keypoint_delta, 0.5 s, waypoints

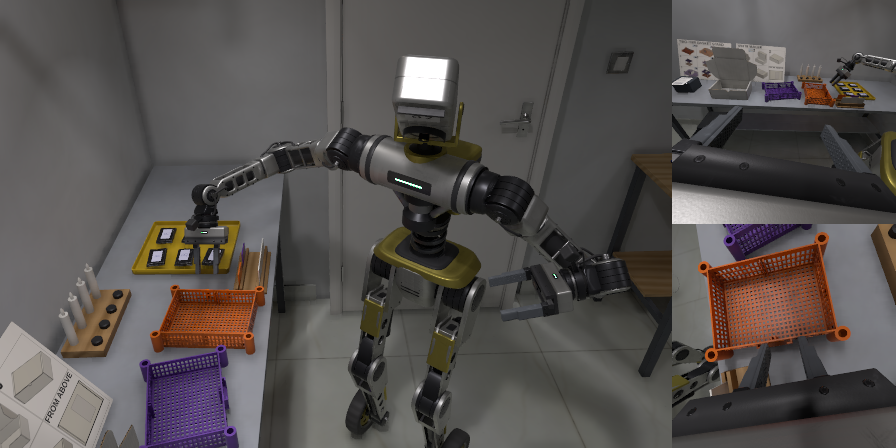R -367 958 1189, -1 87 -50, -100 -1 0, 39. L 322 725 809, -96 27 2, 6 14 99, 110. Base. Camera 1070, 0 56 83, 100 1 0

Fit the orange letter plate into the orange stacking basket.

R571476577504509520504510516 L500501500 B500500500
